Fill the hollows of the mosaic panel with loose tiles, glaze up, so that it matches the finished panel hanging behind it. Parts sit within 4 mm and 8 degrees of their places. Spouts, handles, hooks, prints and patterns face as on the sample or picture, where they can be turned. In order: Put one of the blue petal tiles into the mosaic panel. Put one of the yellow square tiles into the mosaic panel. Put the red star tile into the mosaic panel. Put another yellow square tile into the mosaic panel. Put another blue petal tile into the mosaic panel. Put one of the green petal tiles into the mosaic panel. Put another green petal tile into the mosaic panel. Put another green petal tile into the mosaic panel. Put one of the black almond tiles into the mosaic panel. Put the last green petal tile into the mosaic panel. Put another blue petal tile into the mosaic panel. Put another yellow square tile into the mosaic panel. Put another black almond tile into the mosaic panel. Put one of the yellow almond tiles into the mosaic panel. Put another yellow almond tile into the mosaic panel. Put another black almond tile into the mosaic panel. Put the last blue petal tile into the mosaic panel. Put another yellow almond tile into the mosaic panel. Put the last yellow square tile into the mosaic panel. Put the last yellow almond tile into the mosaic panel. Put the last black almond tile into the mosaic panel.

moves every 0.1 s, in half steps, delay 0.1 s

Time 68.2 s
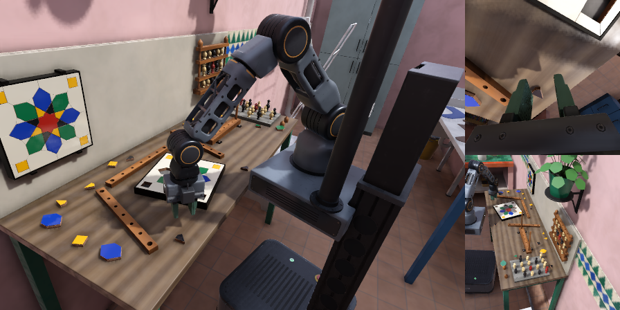C530 R483624389500600500593500537035e534512418

R498514454498506500500
R500508478
hold
hold
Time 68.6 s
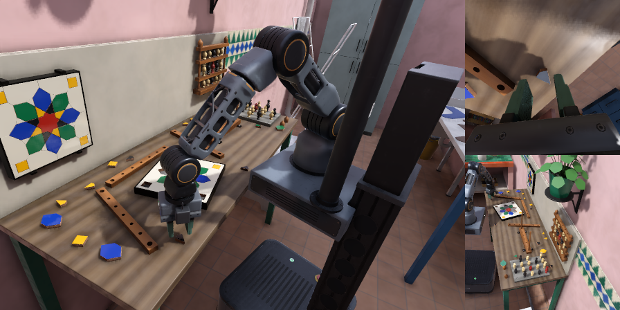C530 R483627378500600500595500532035e533517412

hold
hold
R500512500500496500500
R500524500500490500500
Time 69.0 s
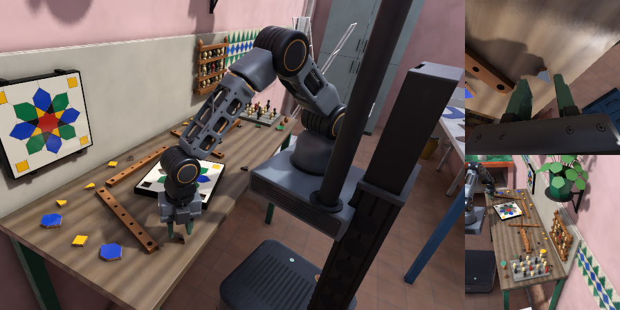C530 R483627378500600500595500532035e533517412

R500530500
R500528500500498500465
R500518500
R500510500
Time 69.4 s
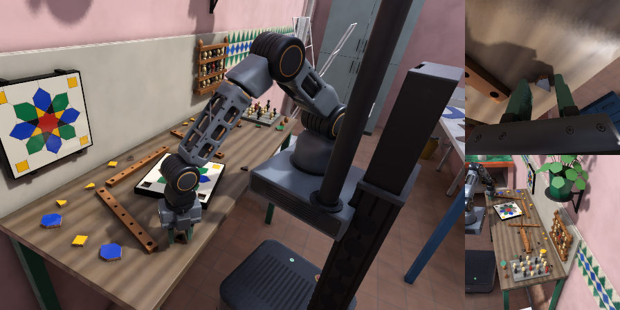C530 R483632378500600500593500536035e531521410

hold
hold
hold
hold
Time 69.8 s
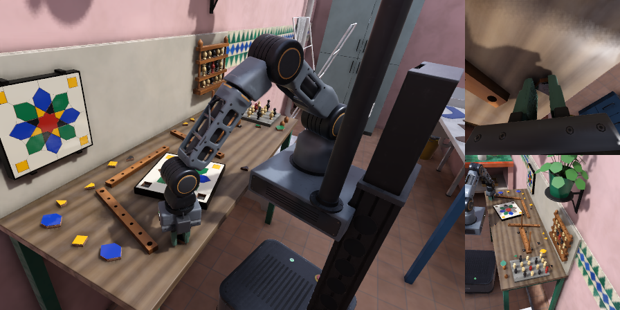C530 R483634378500600500593500536020e530521410

hold
R501484512500498500500
R501470530500496500500
R500464566500494500500
R499466596500492500500
